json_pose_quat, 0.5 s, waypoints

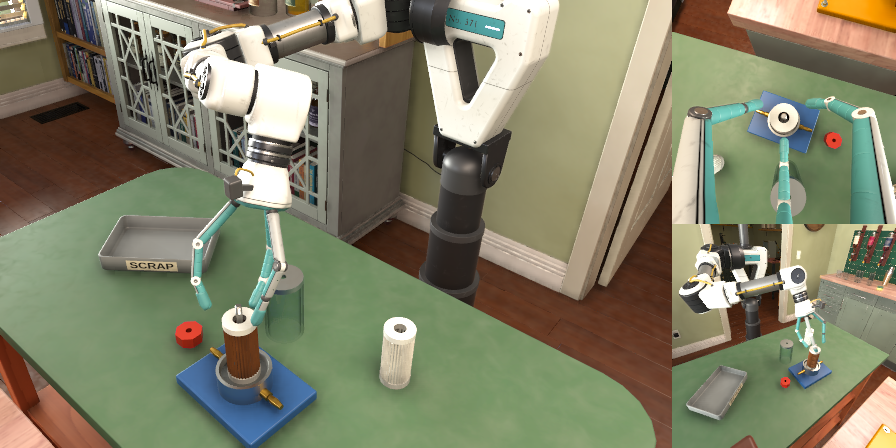R 643 35 176, 45 17 -88, -11 -97 -24, 74, tips 0 -43 199, 38 22 199, -38 22 199. Camera 1010 551 744, -61 -56 -56, -69 73 2
{"arm": {"position": [0.643, 0.035, 0.176], "rotation": [0.105, -0.966, 0.080, -0.223], "gripper": 0.074, "thumb": [0.000, -0.043, 0.199], "index": [0.038, 0.022, 0.199], "middle": [-0.038, 0.022, 0.199]}}

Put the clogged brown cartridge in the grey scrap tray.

{"arm": {"position": [0.642, 0.035, 0.138], "rotation": [0.102, -0.967, 0.080, -0.220], "gripper": 0.058, "thumb": [0.000, -0.034, 0.199], "index": [0.030, 0.018, 0.199], "middle": [-0.031, 0.019, 0.199]}}
